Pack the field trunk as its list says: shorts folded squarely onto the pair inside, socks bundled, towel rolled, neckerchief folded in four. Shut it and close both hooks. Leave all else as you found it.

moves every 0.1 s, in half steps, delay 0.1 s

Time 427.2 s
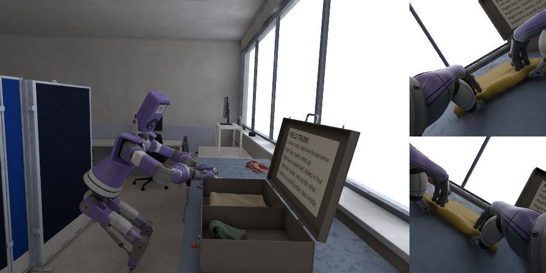C508 R518635663552583519583446511020t515530624i521563625m504565625r487562622e452596579 L520635696553583484416554507020t515471624i521437625m504437625r487436622e445610776

Lt501490498i500508498m500503499r500506500
Rt500505498i500497499m500497499r500498500 Lt501490497
Rt500504499 Lt500492498i500506499m500503499r500503499
Lm500503499
hold
Ri500498500r500499500 Lt500493498i499506498m500503499r501502500
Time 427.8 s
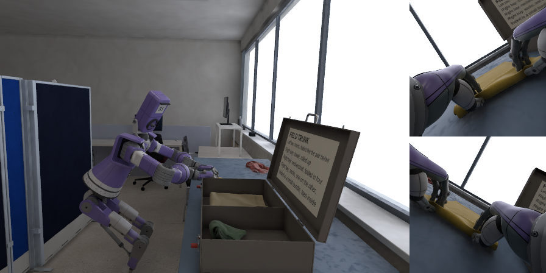C508 R518635663552583519583445511007t517538622i521558624m504562624r487559622e452596579 L520635696553583484416554507010t516465623i521442625m504440624r487443621e445610776

Lr501503500
Rt499504499
Ri499497499m500498500r500498500 Lr500502500
L502500500
R502496500500500504500m500497500 L504496500500500504500
R504492498499500510500t500505499 L506492500499500508500m500503500
R508486499499500516500 L508486501499500514500
R512482499499500518500 L512482501499500520500t500492498i500506498
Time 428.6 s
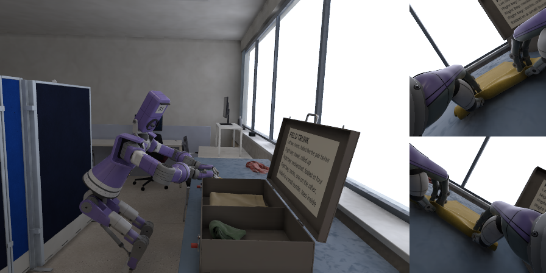C508 R519634663549585519585448511006t516538622i520557624m504561625r487557622e453595579 L521634696550585484415552507009t516465623i521442625m504440624r488445622e446609776

R514478501498500522500i500497500m501497499r500499500 L514478501498498522500
R514476499498500524500t499505498 L516476501500498524500
R516474499498500526500i500496499r500498500 L516476501500500526500i500507498r500501500
R518476499498500526500t499506498i500496499m500497499 L516476501498500526500t500491498m500503499
R518480499498500526500 L518480501498500524500r500502500e525462486
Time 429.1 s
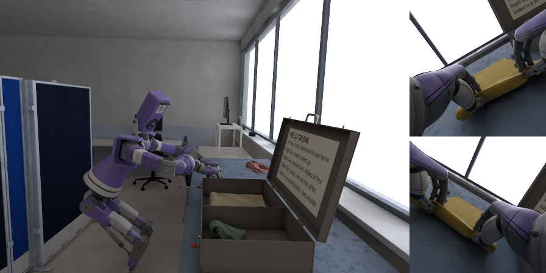C508 R522629662531593518594467511005t517538623i520556624m504560625r487556622e456586580 L524629696532593484406533506008t516465623i521443625m504441625r488446622e451602774

R520482499498500526500 L520482499500500526500e525464484
R520484499500500526500m500497499 L522484500500500526500t500490497i499507498m500503499
R522486498500500526500e515470519 L522484500498500526500r500501499
R522488500498500524500t499507498 L522486500498500524500
R522488500498502524500 L522490502500500524500t500489497i499507498r500501500
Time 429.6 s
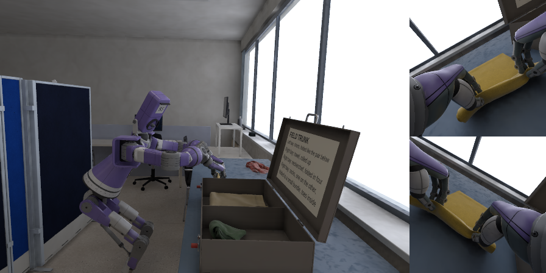C508 R526625662508598518599490511005t517538623i521556624m504559625r487554622e460578585 L528625696509598483401510506007t516466624i521444625m504443625r488447622e458594769

R522492500498500526500r500499500 L522492502500500526500r500501500
R522496498498500526500t499508498i500496499m500497499 L522494500500500526500
R522498498498500526500 L524498500500500526500t501488496m501503499r500501500
R522502498500500524500 L524502500498500524500r500501500
R524506500500500524500t500509497i500496499m500497499r500499500 L522506502498500524500
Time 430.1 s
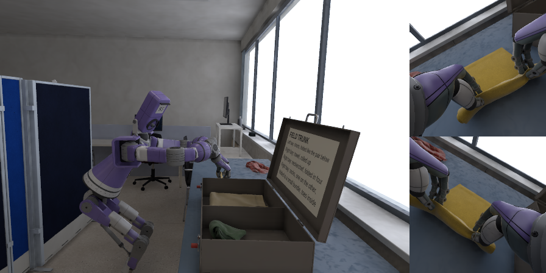C508 R531623662484597516598514511004t517538624i521555624m504559625r487554622e465575593 L533623696486597482401487506007t515466625i521444625m504443624r487448622e464589759

R522510500498500524500 L520508501500500524500
R520510499498500526500i500495499 L520508499500500524500i500507498
R518510499498500526500t499509497 L518510499500500524500
R518514499498500526500m501497500r500499500 L518514499500500526500
R518520499498500524500 L518518501500500524500r500501500
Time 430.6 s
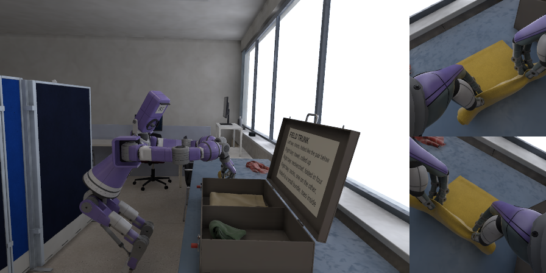C508 R536625662462591516592537511004t517538624i521555625m504558624r487553622e471576607 L537625696464591482407464507007t516466624i521445625m504444624r487449622e469586746

R516520497499502520500t499510497 L518518499500498522500
R510516499499502516500i499495498m500497499r500499500 L512516501501498518500
R506512498499500514500 L506512500499500512500
R504510500t499511496i499494498 L502508502e497476430
R502504500498500504500 Le497486462
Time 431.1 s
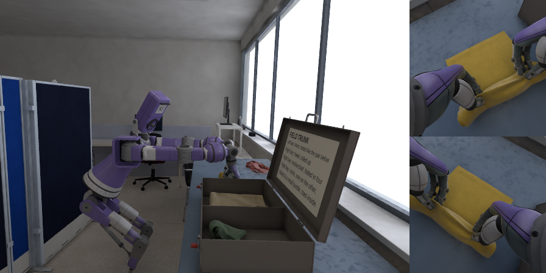C508 R538629662446582516584553511003t517538624i521555625m504556625r487551622e474578624 L540629696447583481415447507007t516466624i521445625m504444624r487449622e472578722

L500502502502500500500
R500500500500500500500
hold
hold
hold
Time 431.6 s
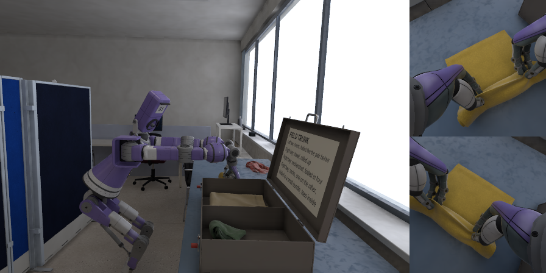C508 R538630662444582516583554511003t516538624i521555625m504556625r487551622e474578627 L540629696447583481415447507007t516466624i521445625m505444624r487449622e472577717

R502500500500500498500m500497499 L506496500500498494500e506518553
R504498500500500496500t499508498i500496499m500498499r500501500 L502496502501498488500t500490497i499504498m500501500r500498500e504536605
R504498502499500486500t499503499i501500500m500500499r500504500 L496498504501500482500t500495499i500500499m500499501r500494500
R502496500500500474500t499498500i500504500m500503500r500508500 L496498502500500478500t499500500i500496500m500497501r500492500
R498496498502500470500t498497500i500504500e486494411 L498496500500500476500i500496500m499496501r500492500
